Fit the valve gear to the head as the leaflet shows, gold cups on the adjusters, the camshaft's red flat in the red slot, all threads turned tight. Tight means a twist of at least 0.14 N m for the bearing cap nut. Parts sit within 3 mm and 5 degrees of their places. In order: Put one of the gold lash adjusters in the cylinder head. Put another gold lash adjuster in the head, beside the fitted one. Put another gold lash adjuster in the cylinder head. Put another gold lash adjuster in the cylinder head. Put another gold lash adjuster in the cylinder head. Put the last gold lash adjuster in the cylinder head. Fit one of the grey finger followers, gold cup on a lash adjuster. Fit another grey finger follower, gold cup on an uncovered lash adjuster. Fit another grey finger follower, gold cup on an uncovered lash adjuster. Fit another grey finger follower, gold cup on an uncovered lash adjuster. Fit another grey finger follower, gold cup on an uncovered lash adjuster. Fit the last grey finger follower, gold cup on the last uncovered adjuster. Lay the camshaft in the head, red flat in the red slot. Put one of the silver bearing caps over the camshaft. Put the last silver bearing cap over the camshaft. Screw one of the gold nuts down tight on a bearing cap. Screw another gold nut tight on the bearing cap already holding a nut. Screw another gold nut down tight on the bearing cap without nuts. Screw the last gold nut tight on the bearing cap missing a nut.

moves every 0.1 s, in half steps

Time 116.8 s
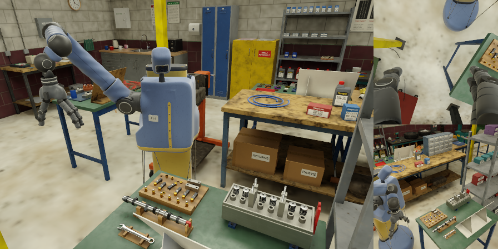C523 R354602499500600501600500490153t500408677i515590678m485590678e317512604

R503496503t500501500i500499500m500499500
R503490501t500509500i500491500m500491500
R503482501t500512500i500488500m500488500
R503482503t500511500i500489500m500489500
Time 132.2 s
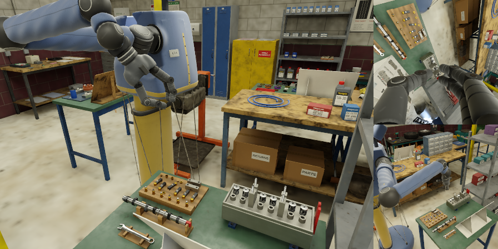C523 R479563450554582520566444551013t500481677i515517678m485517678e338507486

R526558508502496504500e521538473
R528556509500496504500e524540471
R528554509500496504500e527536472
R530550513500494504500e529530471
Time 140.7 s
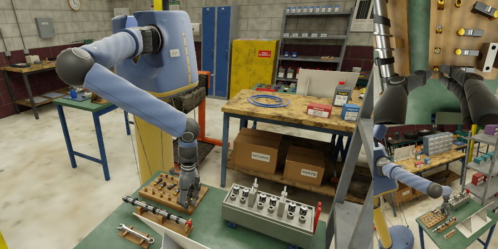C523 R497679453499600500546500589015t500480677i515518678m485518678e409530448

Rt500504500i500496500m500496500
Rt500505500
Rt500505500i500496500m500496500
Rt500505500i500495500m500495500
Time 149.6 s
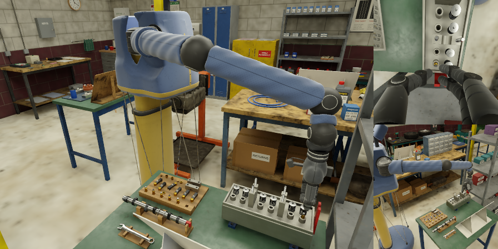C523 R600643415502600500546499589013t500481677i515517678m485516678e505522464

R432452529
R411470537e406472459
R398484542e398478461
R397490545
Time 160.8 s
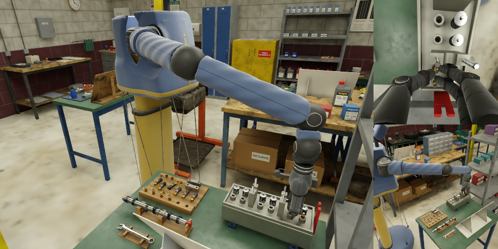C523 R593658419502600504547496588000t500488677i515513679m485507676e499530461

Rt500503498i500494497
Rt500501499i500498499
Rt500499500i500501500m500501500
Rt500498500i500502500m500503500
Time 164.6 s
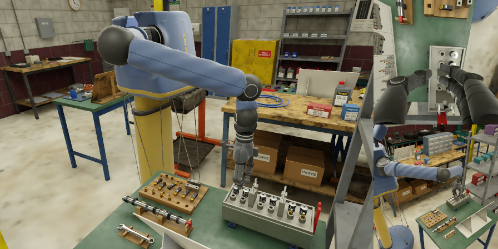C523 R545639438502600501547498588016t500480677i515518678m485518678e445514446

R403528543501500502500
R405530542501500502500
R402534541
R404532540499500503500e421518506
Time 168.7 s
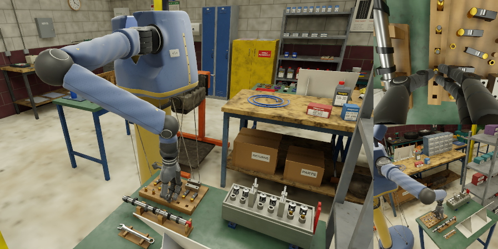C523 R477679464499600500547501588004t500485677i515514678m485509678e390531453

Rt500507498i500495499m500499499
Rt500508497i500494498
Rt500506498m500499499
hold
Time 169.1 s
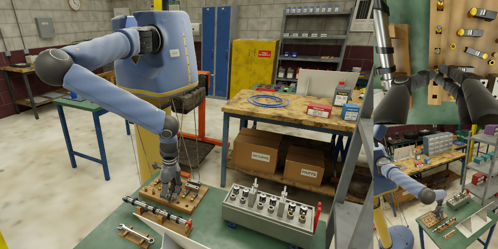C523 R477679464499600500547501588000t500489676i515514679m485508677e390531453

Ri500493498
hold
hold
R502484504
R502468504
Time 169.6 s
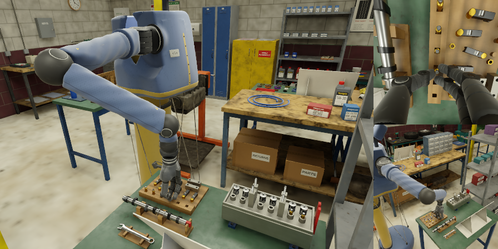C523 R478677464499600500547501588000t500489676i515514679m485507676e390530453

R508444498e486476502
R519426493
R544422486
R566428481
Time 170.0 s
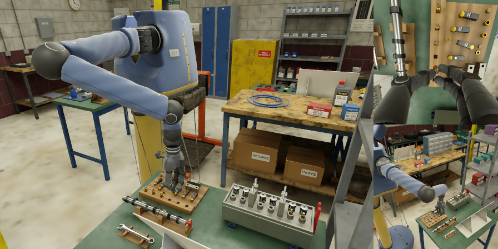C523 R484662461500600500547501588000t500489676i515514679m485507676e389526453

R588438471
R598450468
R599454467e587476479
R598452468e590472480
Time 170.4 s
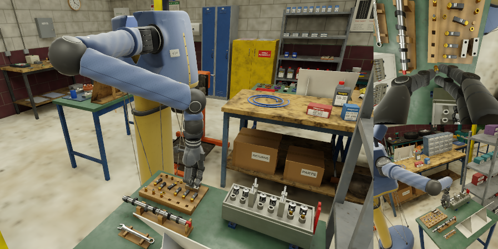C523 R505652454499600500547501588000t500489676i515514679m485507676e406521449

R598450470e587476484
R598450470e585482487
R598452468e584480490
R598454468t500504499i500492497e583480493
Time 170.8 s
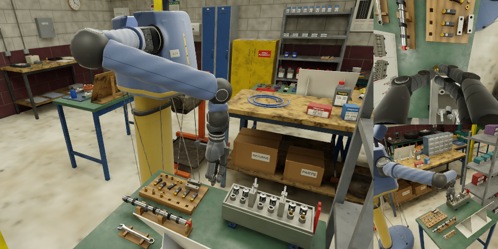C523 R526642447499600500547500588000t500489676i515514679m485507676e425516446

R599454467e589480497
R597454466e590484500
R598452468e588480504
R596454469e587482506
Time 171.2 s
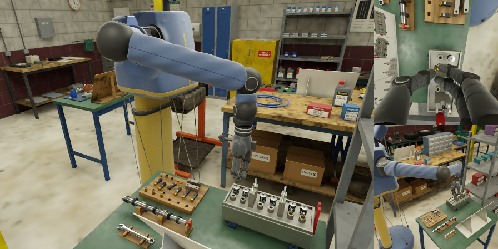C523 R548633439499600500547500588000t500489676i515514679m485507676e445511446

R590462472e586488509
R583476475e590482514
R566504481e582484515
R550528484e565504512
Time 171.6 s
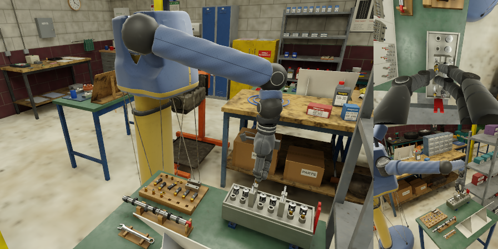C523 R564631434498600500547501588000t500489676i515514679m485507676e464506449

R534554489e547532507
R525570493e545546506
R516574497e528554503
R506566499e513558499
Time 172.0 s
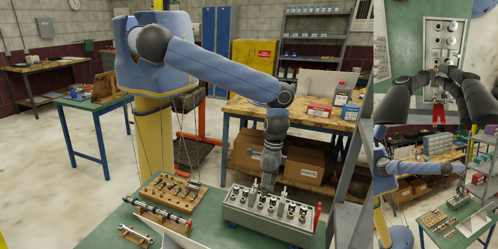C523 R570646432498600500547501588000t500489676i515514679m485507676e473514451

R499550503
R500530504
R498516505
R498504505499500498500
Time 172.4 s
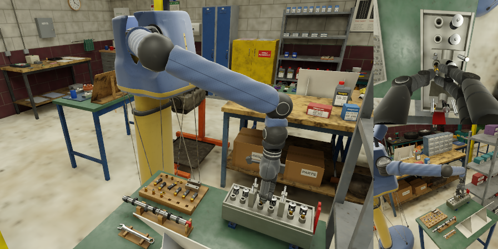C523 R570653432498600500547501588000t500489676i515514679m485507676e474520451

hold
hold
hold
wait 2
R496498502504500500500
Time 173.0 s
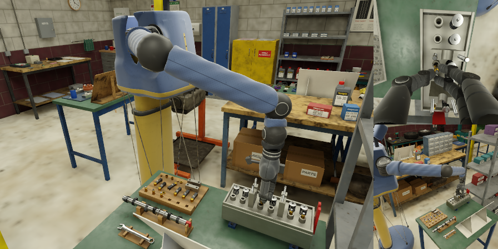C523 R570653432499600500547501588000t500489676i515514679m485507676e473520451

R495500503509500500500
R495504503509500500500
R496506502
R499508503503500501500
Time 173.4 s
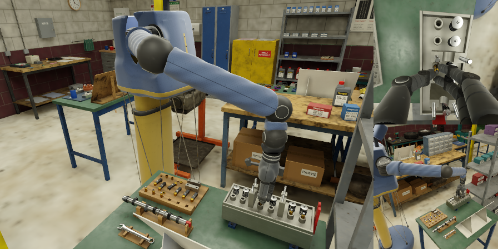C523 R569654432499600505547496588000t500489676i515514679m485507676e473522451

R500510504
R500512504
R499512503
R499506503
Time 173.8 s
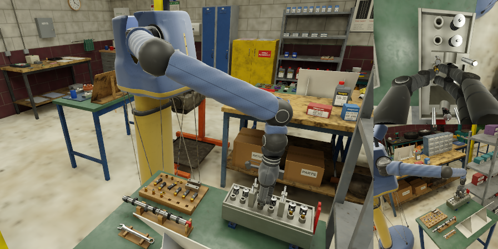C523 R569658432498600506547495588000t500489676i515514679m485507676e474524451

hold
hold
Rt500502499i500494497
Rt500501500i500498499
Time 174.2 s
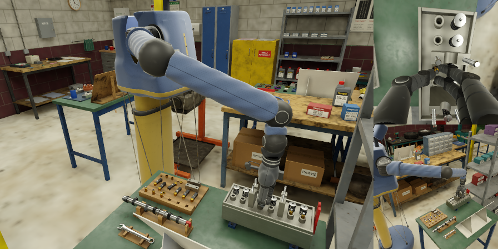C523 R568658432498600506547495588000t500489676i515514679m485507676e474524451

Rt500499500i500501500m500501500
Rt500498500i500502500m500503500
Rt500497500i500503500m500504500
Rt500496500i500504500m500505500
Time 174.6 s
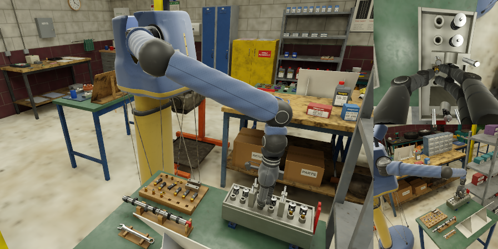C523 R568658432498600506547495588004t500486677i515516679m485509676e474524451

Rm500503500
Rt500497500i500501500m500504501
Ri500499500m500504502
Ri500498499
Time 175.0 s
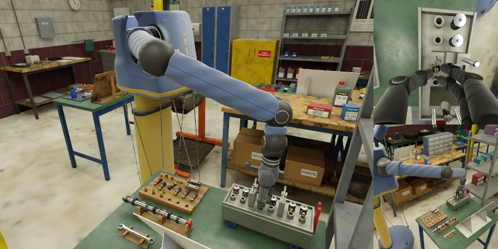C523 R568658432498600506547495588012t500483677i515519679m485514677e474524451

hold
hold
R499484503m500501500
R499466503
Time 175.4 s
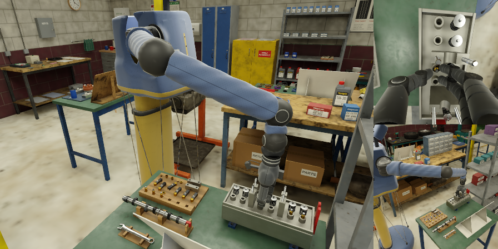C523 R568656432498600506547495588012t500482677i515517678m485516678e474524451

R501440502
R498424505500498500500t500498500i500501500m500502500e496462500
R490422507500490500500e486454498
R478432510500482500500m500502500
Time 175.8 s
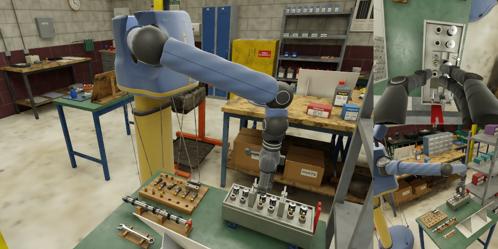C523 R567641432499600506543495590015t500481677i515518678m485518678e470515450

R462452518500466500500
R446470522499452498500
R429494528501440497500
R421510534501430497500e437486492
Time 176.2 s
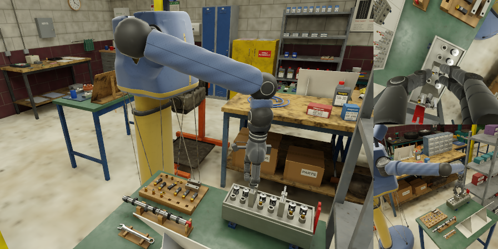C523 R554637437499600505505495600016t500480677i515518678m485518678e458509448

R414522538501422497500
R410524539499418498500
R408524540499418498500
R408522538501418497500e414522496
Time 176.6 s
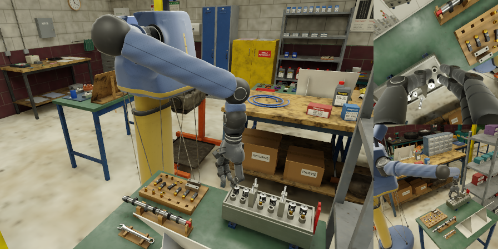C523 R535643444499600503447497584016t500480677i515518678m485518678e442507446

R406524539501418497500e413528498
R406526539499418498500e412524501
R408522540499416498500e409534504
R408524540500416500500
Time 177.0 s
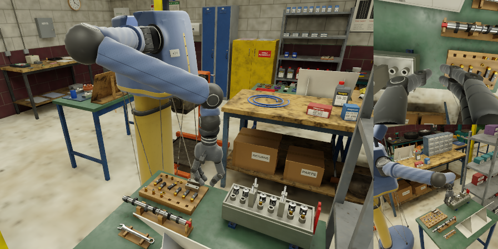C523 R514649452499600502407499537016t500480677i515518678m485518678e421512446

R408526538500418500500e413538512
R409524537500418500500e406538515
R406524539502416499500e410528520
R408522538500416500500e415514521
